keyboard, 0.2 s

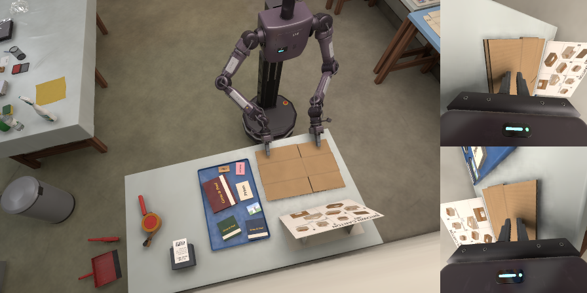R 160 1458 668, 10 56 -82, -6 83 56, 12. L 481 1462 719, 10 56 -82, 8 -83 -56, 12. Base. Camera 1492, -9 89 45, 99 10 0

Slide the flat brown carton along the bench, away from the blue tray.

R> a3 w15 L> a4 w19
